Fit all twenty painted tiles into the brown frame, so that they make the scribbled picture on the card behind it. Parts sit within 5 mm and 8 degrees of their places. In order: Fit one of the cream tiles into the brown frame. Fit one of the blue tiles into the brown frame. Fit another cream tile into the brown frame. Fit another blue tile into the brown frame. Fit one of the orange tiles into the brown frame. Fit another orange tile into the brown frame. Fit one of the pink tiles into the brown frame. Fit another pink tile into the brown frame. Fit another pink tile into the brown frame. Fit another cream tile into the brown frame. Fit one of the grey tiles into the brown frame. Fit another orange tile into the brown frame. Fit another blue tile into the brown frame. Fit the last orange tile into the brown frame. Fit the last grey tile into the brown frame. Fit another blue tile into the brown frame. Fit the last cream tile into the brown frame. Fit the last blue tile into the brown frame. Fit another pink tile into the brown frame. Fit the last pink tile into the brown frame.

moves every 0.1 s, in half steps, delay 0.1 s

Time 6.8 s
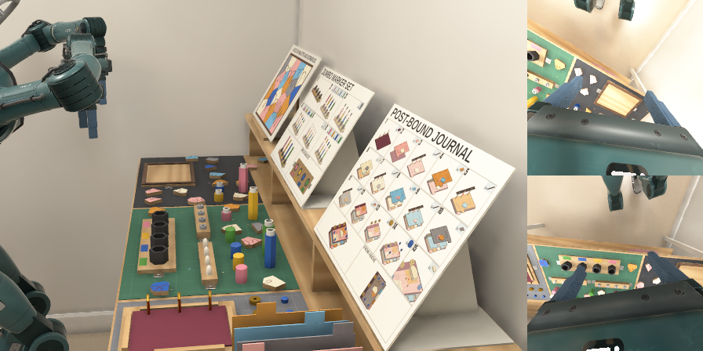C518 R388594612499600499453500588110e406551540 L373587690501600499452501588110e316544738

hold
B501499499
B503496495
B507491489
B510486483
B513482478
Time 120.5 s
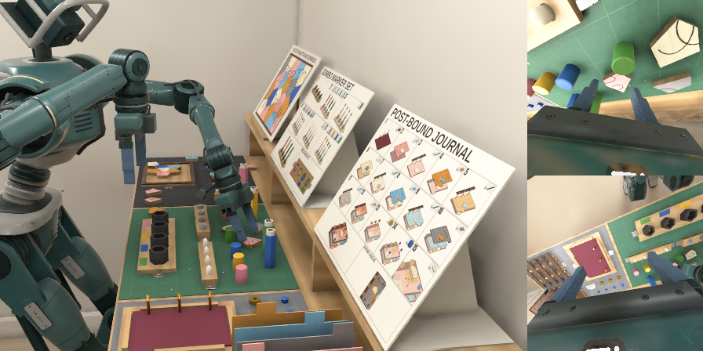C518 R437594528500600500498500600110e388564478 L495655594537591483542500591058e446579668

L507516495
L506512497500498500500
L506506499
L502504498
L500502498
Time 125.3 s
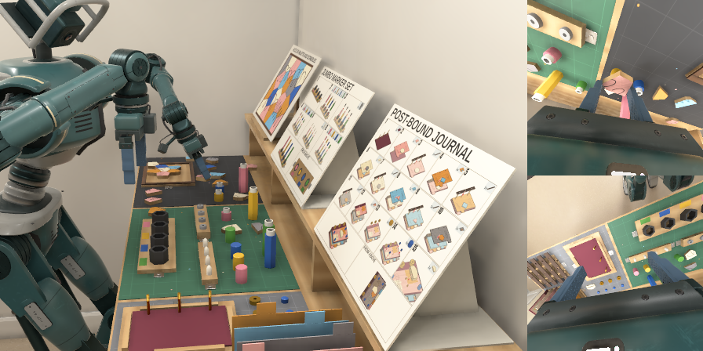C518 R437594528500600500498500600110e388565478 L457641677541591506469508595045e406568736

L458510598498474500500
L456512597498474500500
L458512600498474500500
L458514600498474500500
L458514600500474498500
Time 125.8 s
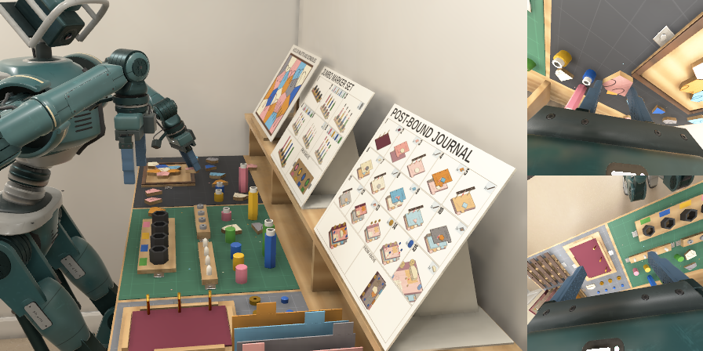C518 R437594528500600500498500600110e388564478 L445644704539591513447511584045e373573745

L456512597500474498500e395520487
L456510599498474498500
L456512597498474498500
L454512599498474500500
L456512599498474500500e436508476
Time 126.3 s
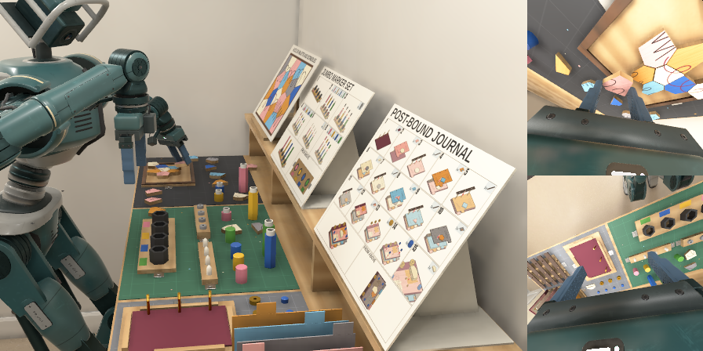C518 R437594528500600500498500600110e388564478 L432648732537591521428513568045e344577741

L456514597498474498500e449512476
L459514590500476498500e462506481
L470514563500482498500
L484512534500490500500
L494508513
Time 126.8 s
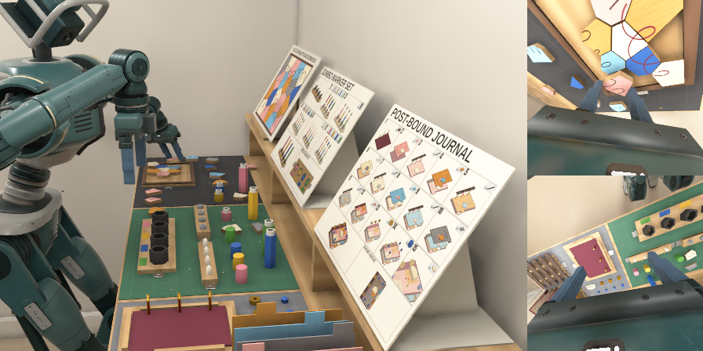C518 R437594528500600500498500600110e388565478 L421651754533590527416516551045e332578736

hold
L500500500
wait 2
L500502500
L498506498
L498510498
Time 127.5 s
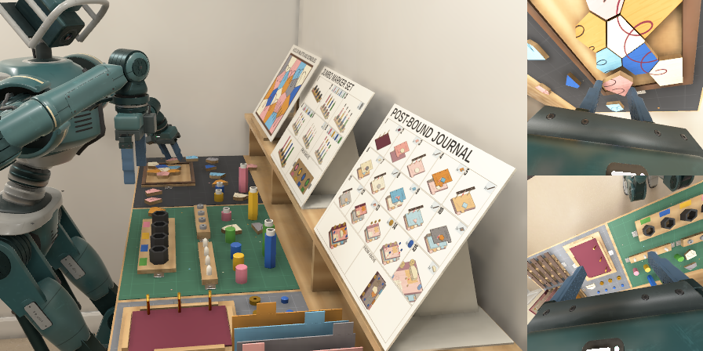C518 R437594528500600500498500600110e388564478 L421652755533590528415515551045e332578736

L500512500500500498500
L500512500
L500510500
L502506500
L500504500
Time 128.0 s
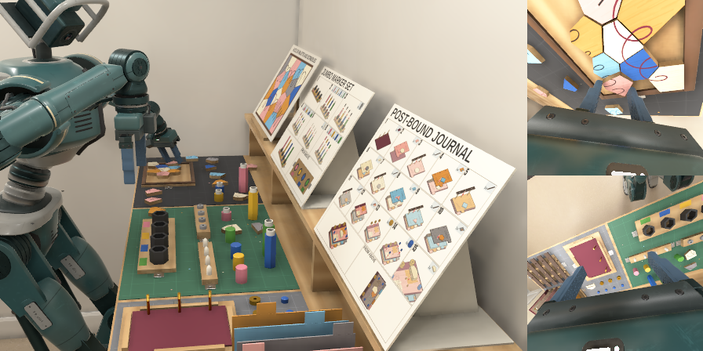C518 R437594528500600500498500600110e388564478 L421655754533590528415516551045e333578736

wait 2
L500500500
hold
L500500500500500500510
L500500500500500500508
hold
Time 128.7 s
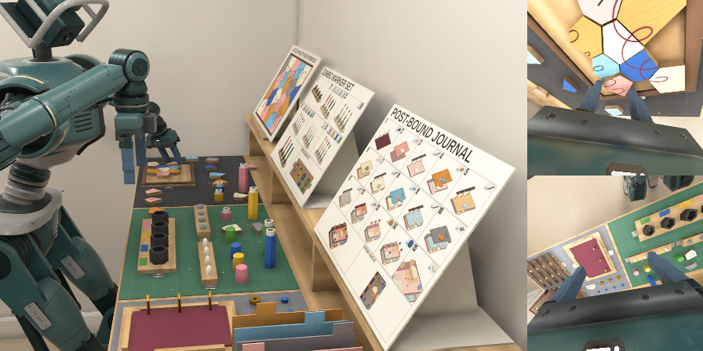C518 R437594528500600500498500600110e388564478 L421656754533590528415516551045e333578736

hold
hold
hold
L500490500
L502482500500500500504
L514480500502502500500e508502503
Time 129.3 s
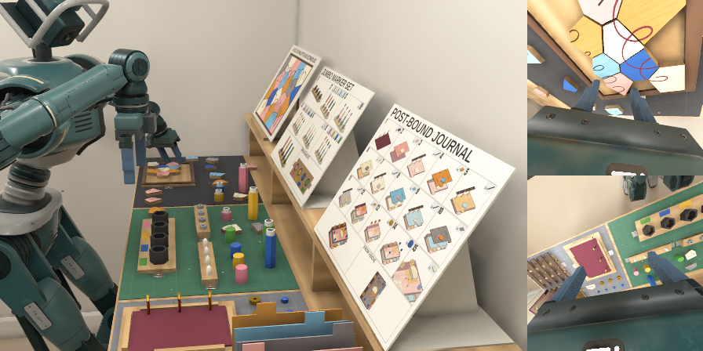C518 R437594528500600500498500600110e388564478 L421655754533590528415516551053e333578736

L532482502504504500500e523504511
L566488506508508501500e557502525
L592496507510512501500e590496535
L606502507512514499500e607490533
L608504507512514499500
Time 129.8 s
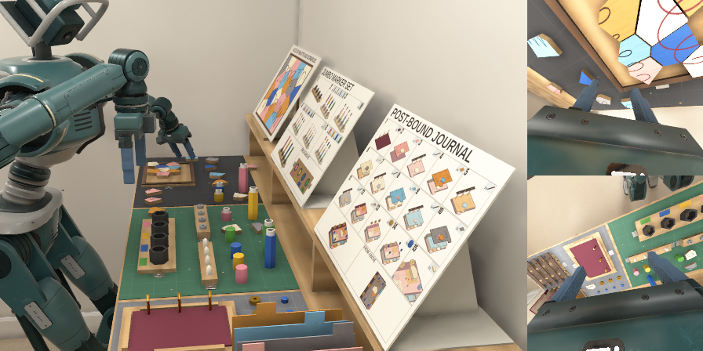C518 R436594528500600500498500600110e388564478 L434651756535589530419512557057e345577741

L608502509512514499500
L606506507512514499500
L606506505510514497500
L608506503510514497500
L608506505512514497500
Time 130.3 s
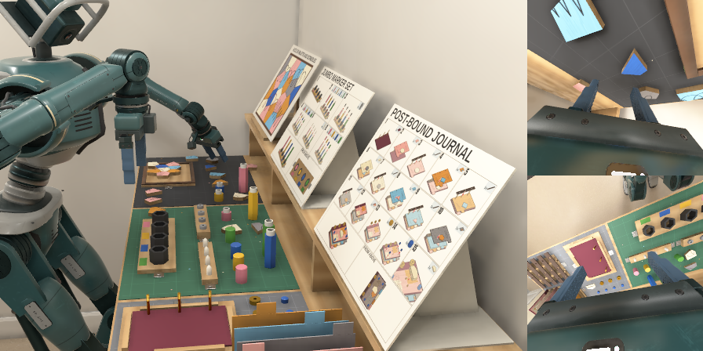C518 R437594528500600500498500600110e388564478 L464652758540585535427506568057e376572745

L602506504512514497500
L580506504508512497500
L554504503504508499500
L526502503
hold
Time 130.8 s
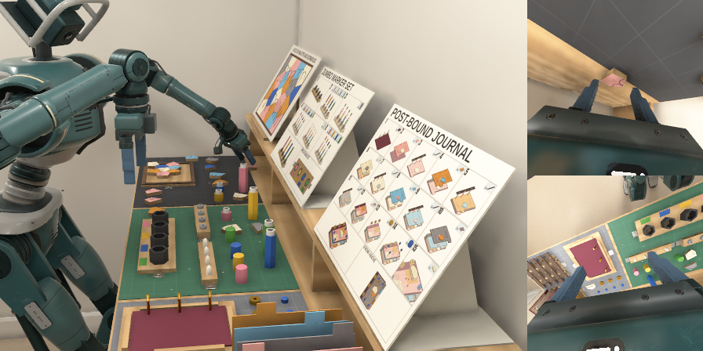C518 R437594528500600500498500600110e388564478 L489654759545581538435500576057e399572739

L498500500502500498500
L498502500
L500502502500500500500
hold
hold
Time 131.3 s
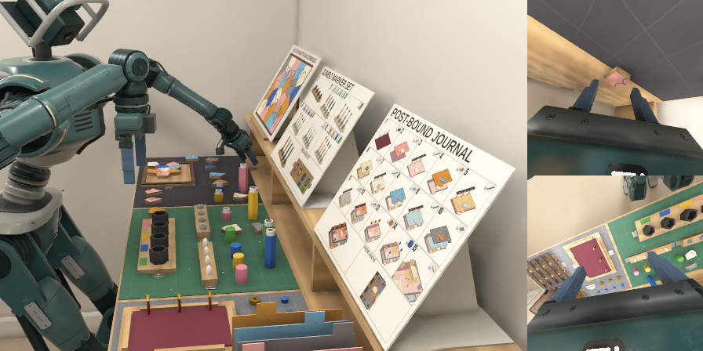C518 R437594528500600500498500600110e388564478 L490654759545581538435500576057e400572739

L506508503500504500500
L511518507500508500500
L513518510500506500500
L513514510500504500500
L509510505
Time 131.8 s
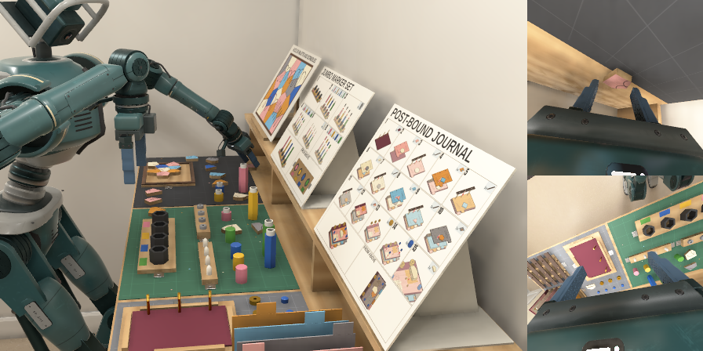C518 R437594528500600500498500600110e388564478 L492657761547581536438500579057e402573738

L505506505
L504504502
hold
hold
L500500500500500500493
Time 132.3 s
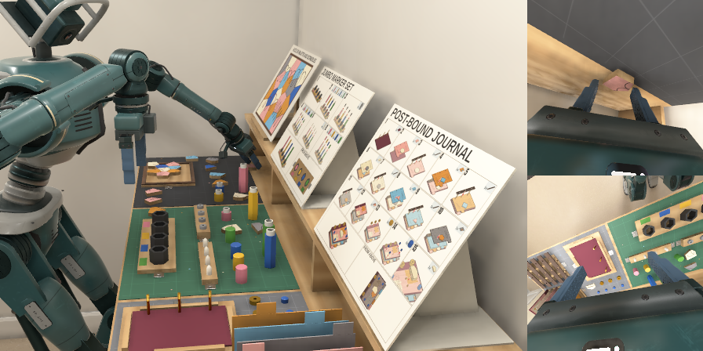C518 R437594528500600500498500600110e388564478 L493659762547581536439500579057e404574736

hold
hold
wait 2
L500500500500500500493
hold
L500500500500500500493
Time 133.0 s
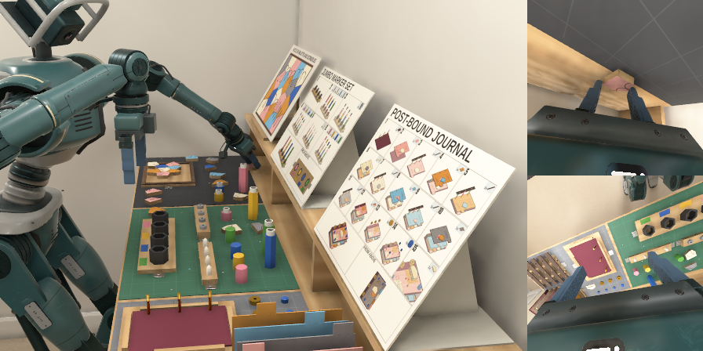C518 R437594528500600500498500600110e388564478 L493659762547581536439500579045e404574737

hold
L500500500500500500493
L500500500500500500504
L498494500
L494490497
L487486492
L483486488
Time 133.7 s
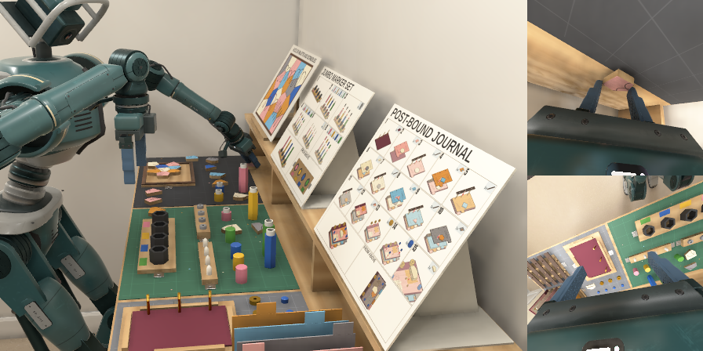C518 R437594528500600500498500600110e388564478 L493658762547581536439500579045e403574737

L481486488
L483490488
L491494493
hold
hold
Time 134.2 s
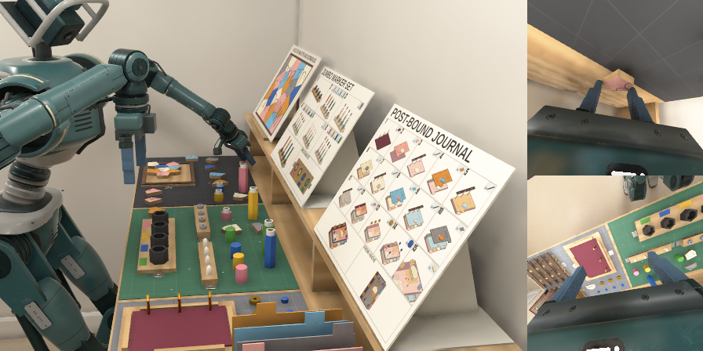C518 R437594528500600500498500600110e388564478 L489654758547581536439500579045e398572739

L494500499500494500500
L484500498500486500500
L470498494500476500500
L459496491500468498500
L453494490500464498500
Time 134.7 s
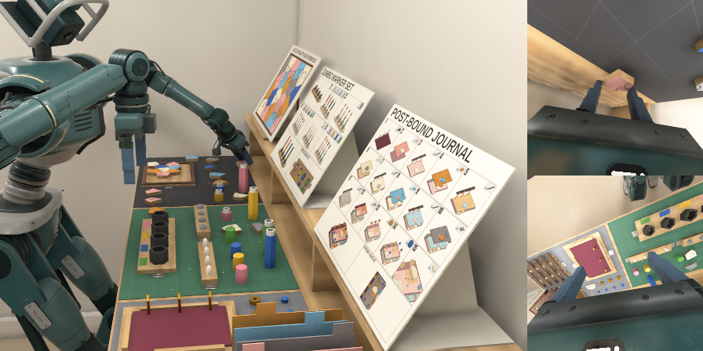C518 R437594528500600500498500600110e388564478 L485654758543581541431500572045e397572740

L451494490502462500500
L451494490502462500500
L451496490500462500500
L451496490500464498500
L451496490502464498500
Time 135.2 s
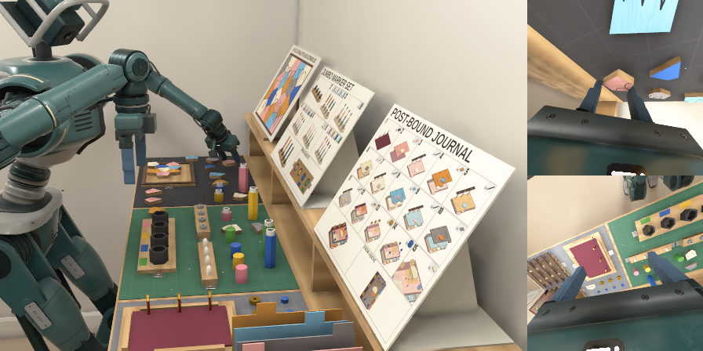C518 R437594528500600500498500600110e388564478 L471653755527580554410501544045e393572741

L451496490502462500500
L449496490502462500500
L451496488502462500500
L451498490500462500500
L449498488500462500500
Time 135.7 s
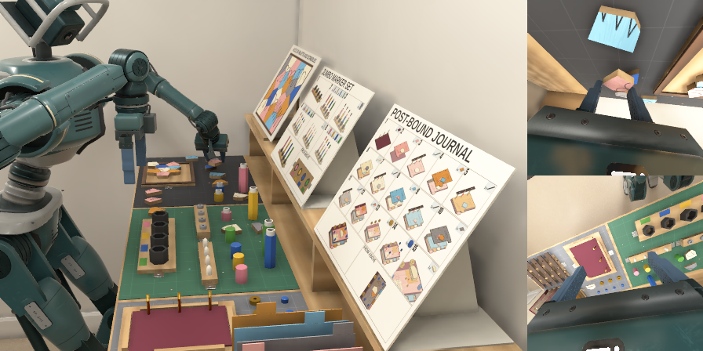C518 R437594528500600500498500600110e388564478 L457651752507579561400502509045e392573742

L449496488502462500500
L451496486502462500500
L449498486502462500500
L449498486502462500500
L450498484502464500500
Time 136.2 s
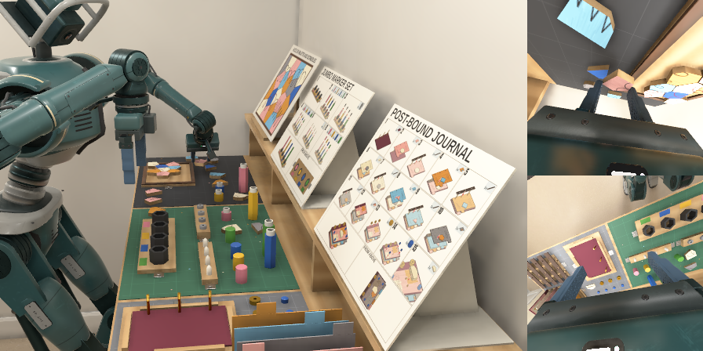C518 R437594528500600500498500600110e388564478 L443651748485578560404502473045e391573742

L452500484500464500500
L454502484500464500500
L465506488502474502500
L479508493502484502500
L490506497500492500500
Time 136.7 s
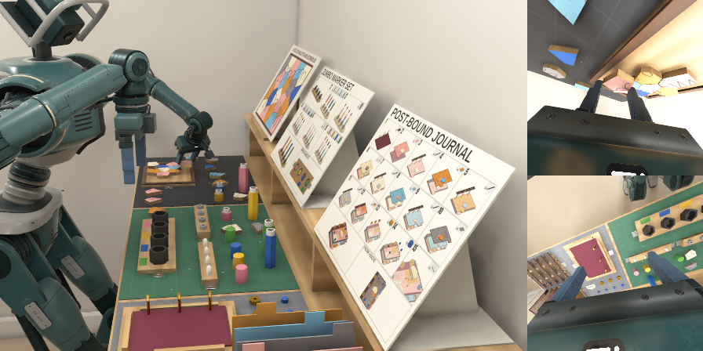C518 R437594528500600500498500600110e388564478 L431651743466578553417502444045e389574742

hold
hold
hold
L500504498
L500506498
L500508498
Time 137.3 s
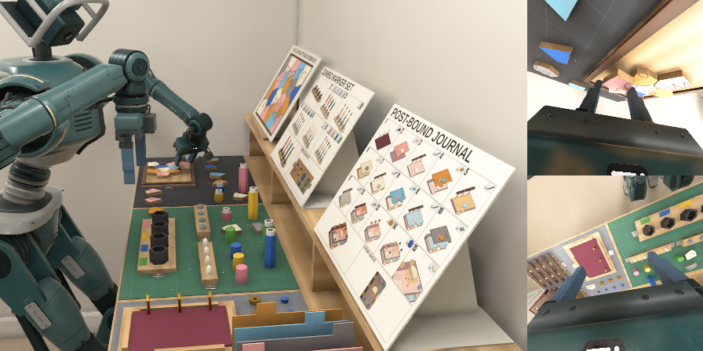C518 R437594528500600500498500600110e388564478 L430652743464578552420502441045e390574742

L500508498
L500506500e504494500
L500506500
L500506500
L500506500
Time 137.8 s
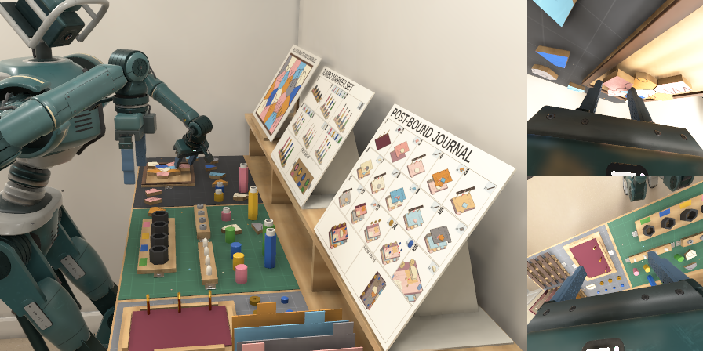C518 R437594528500600500498500600110e388564478 L430654743464578552419502441045e391574742

hold
hold
hold
L500500500500500500510
L500500500500500500508
hold
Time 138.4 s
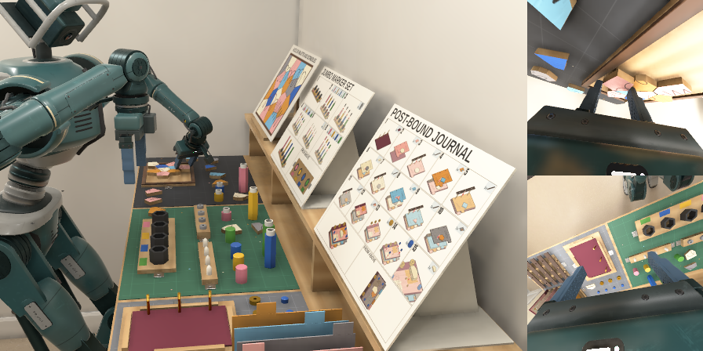C518 R437594528500600500498500600110e388564478 L430655743464578552419502441048e391574742

hold
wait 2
L500490500
L500480500500500500506
L505480495498502500500
L512482485498504500500
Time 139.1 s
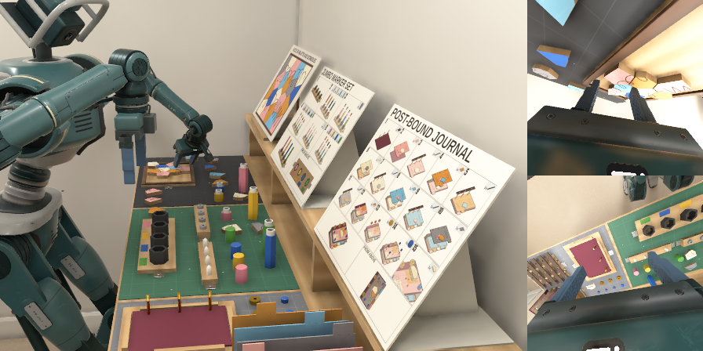C518 R437594528500600500498500600110e388564478 L430653743464578552419502441053e390574742

L532478466496512498500
L553470444495520495500
L563466431492524497500
L568468424492524497500
L570468420490526497500
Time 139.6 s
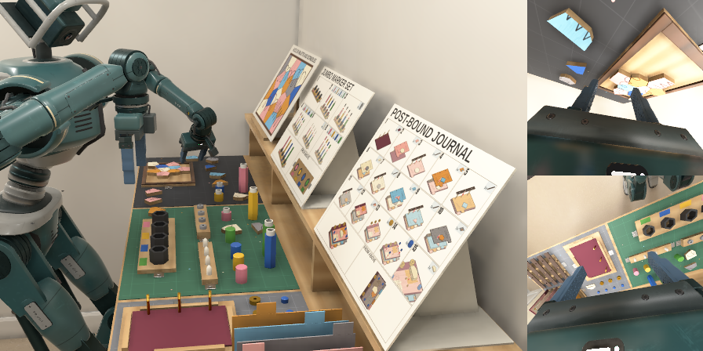C518 R437594528500600500498500600110e388564478 L440646731473581552412502452059e397572740

L570468420490526499500e563480465
L570468422490526499500
L570468420490526497500
L569470418490526499500
L570476420490528499500
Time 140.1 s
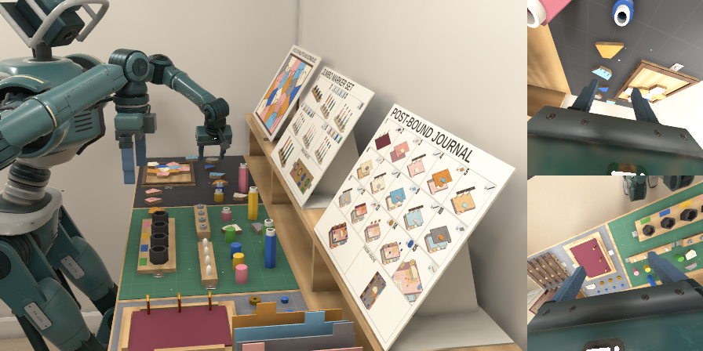C518 R437594528500600500498500600110e388564478 L460636709488586550403501476059e414568731

L570488420490528499500
L566506421490526499500
L559534429492522501500
L549558442492520501500
L535576458494514499500
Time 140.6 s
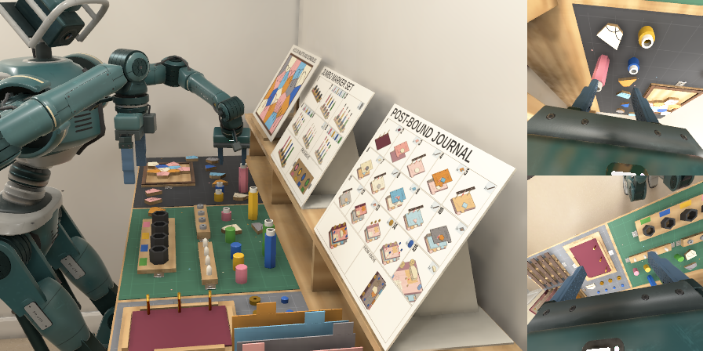C518 R437594528500600500498500600110e388564478 L479636687500590544400500500059e429569716

L524584471496510498500
L512564483498506500500
L505538493498504500500
L502518498
L500506500
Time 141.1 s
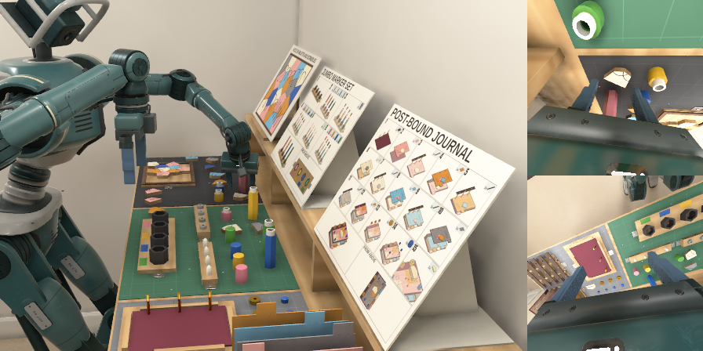C518 R437594528500600500498500600110e388564478 L485653680503591540400500509059e435577708

hold
hold
L499506508
L500514514
L500518514
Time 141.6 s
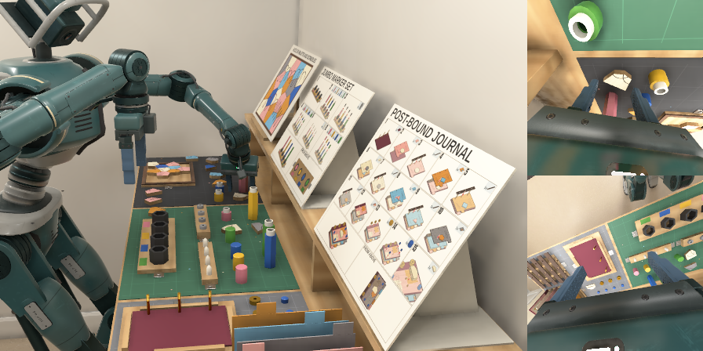C518 R437594528500600500498500600110e388564478 L485655681504592540400500509059e434578709

L501516510
L501512508
L501508506
hold
L500502500
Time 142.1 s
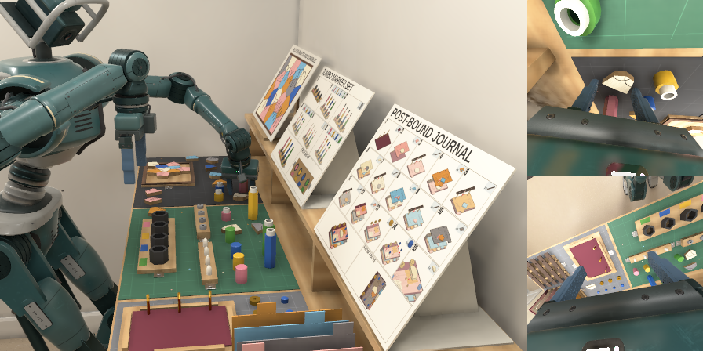C518 R437594528500600500498500600110e388564478 L485659683504591540400500509059e434580709

L500502500500500498493
hold
L500500500500500500493
L500498500500500500493
L500500500500500500493
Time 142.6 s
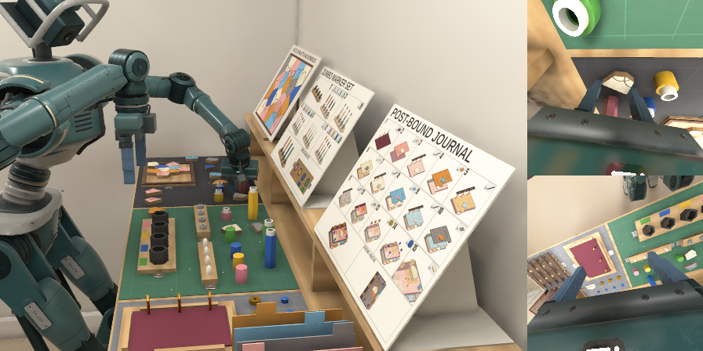C518 R437594528500600500498500600110e388564478 L485659683504591540400501509048e434580709

hold
L500498500500500500493
L500494498500500500504
L500488496
L499484492
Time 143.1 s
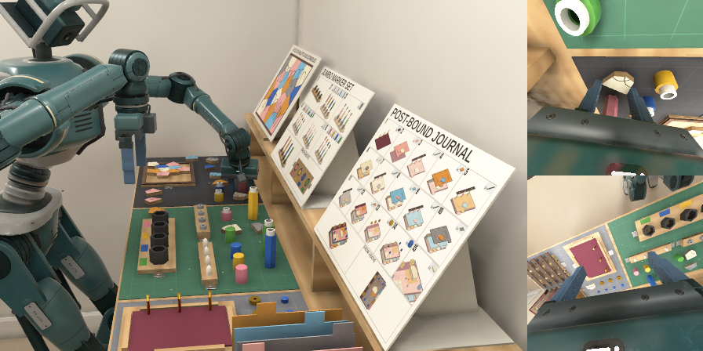C518 R437594528500600500498500600110e388564478 L485658683504591540400501509047e434579709

L497484488
L497486488
L499488490
L499492494
hold
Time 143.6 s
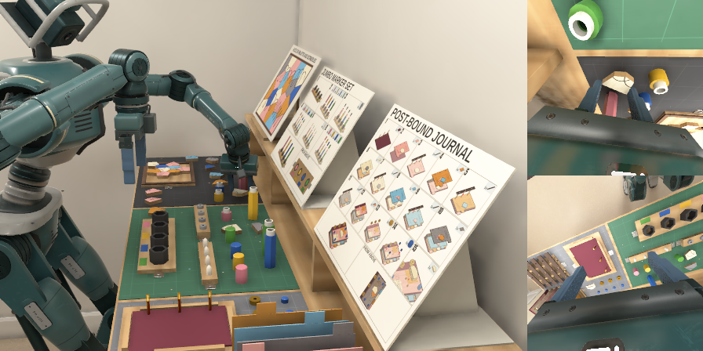C518 R437594528500600500498500600110e388564478 L485654680504591540400501509047e434578709

hold
hold
L497480508500502500500
L490456515500506500500e489466521
L483430524500508500500e479456536
L476414533500512502500
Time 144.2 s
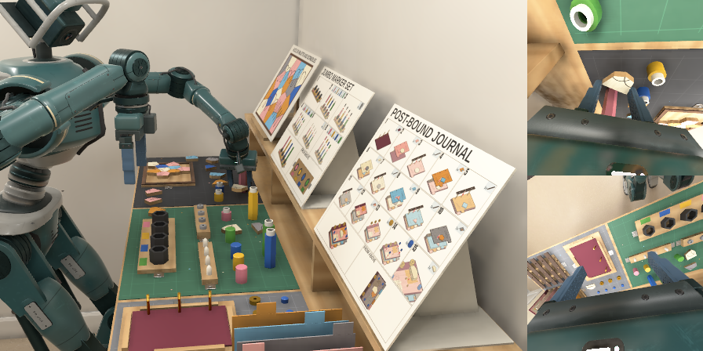C518 R437594528500600500498500600110e388564478 L484649682506591540401501512047e433574711

L468420548500518502500
L458442561502524502500
L451474573502528500500
L446500580500530500500
L446518582500532502500
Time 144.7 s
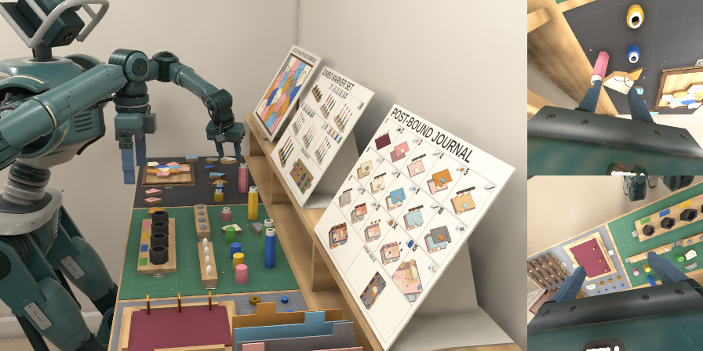C518 R437594528500600500498500600110e388564478 L474632696513591539405501531047e417566728

L444528582500532502500
L444532582500532500500
L443532584500532500500
L441534583500532500500
L442532582500532500500
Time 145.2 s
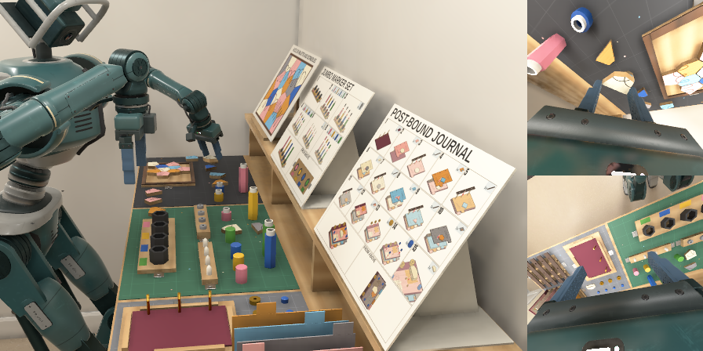C518 R437594528500600500498500600110e388564478 L458639719524591533419500559047e385571743

L442530580500532500500
L442532580500532500500
L442532580502532500500e395510487
L444530576502532500500e411508483
L454526561500526500500e437504484
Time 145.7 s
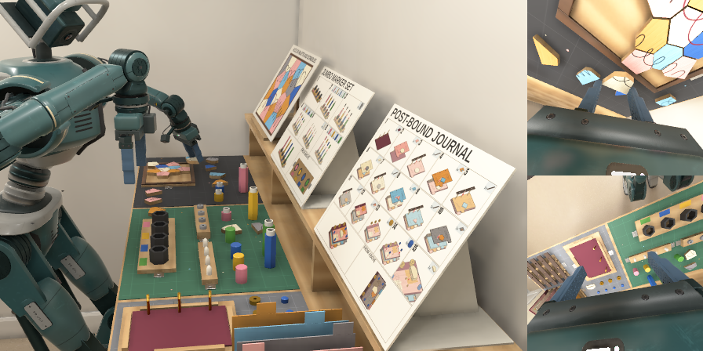C518 R437594528500600500498500600110e388564478 L441648741533591524441500581047e353574744

L469520542500516502500e467502490
L485512522500508502500
hold
L498500500
hold
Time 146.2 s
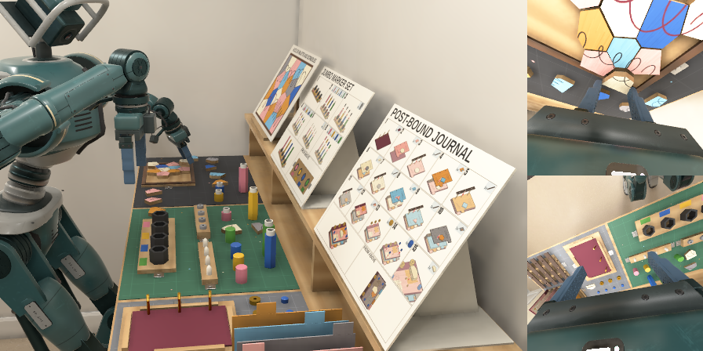C518 R437594528500600500498500600110e388564478 L434653752536591519453500588047e344575741

hold
L500502500500500498500
L500506500
L500510500
L500512500500502500500
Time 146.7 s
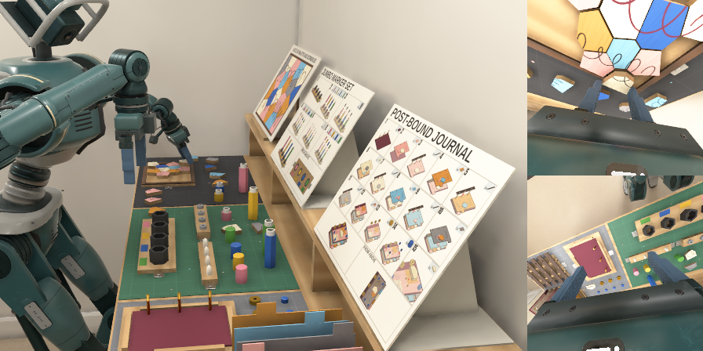C518 R437594528500600500498500600110e388564478 L434653751537591519453500588047e344575741

L500510500
hold
L500502500
hold
hold
hold
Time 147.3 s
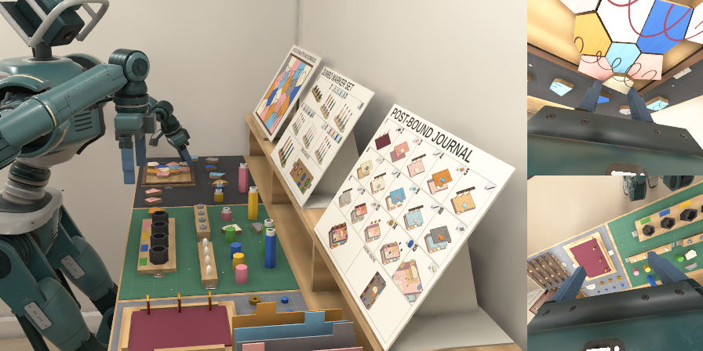C518 R437594528500600500498500600110e388564478 L434655751537591519454500589047e345575741

L500500500500500500510
L500500500500500500508
hold
hold
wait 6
L500490500
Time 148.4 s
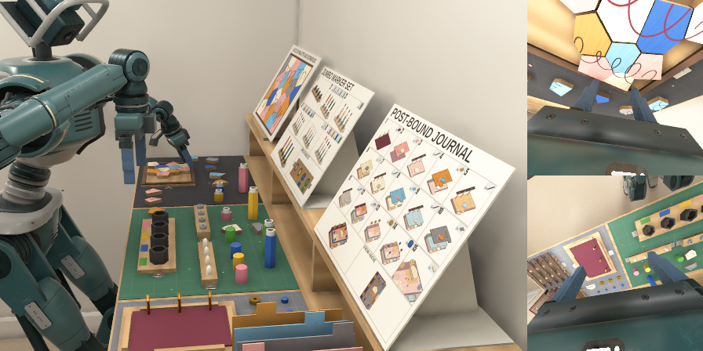C518 R437594528500600500498500600110e388564478 L434655751537591519454500589055e345575741

L500480502500498500503
L503482504500496502500
L507488511498492504500
L517492526495484509500
L525498539492474515500
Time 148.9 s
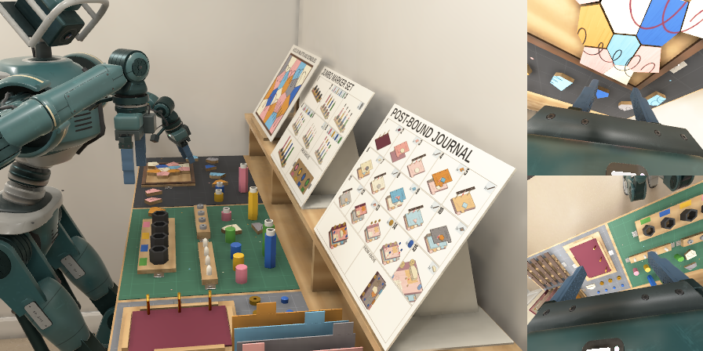C518 R437594528500600500498500600110e388564478 L434652753535592520451500587058e345574741

L531500542490470515500
L531502544488468515500
L531502544488468517500
L533502544486468514500
L533504544486468512500
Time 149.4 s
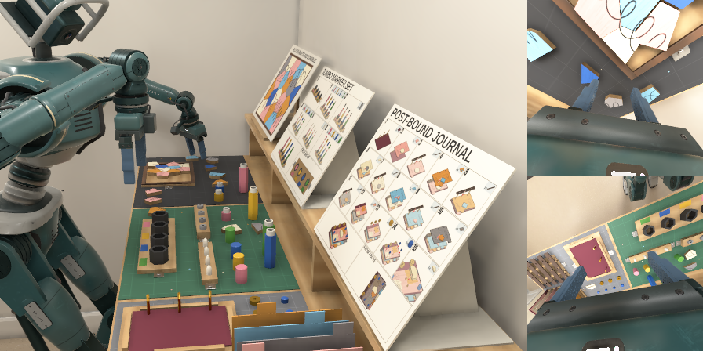C518 R437594528500600500498500600110e388564478 L442652764516597516428500570058e363573745

L531504544486468512500
L531502542484470512500
L530500538485470510500
L523500529489478507500
L516500520494486503500
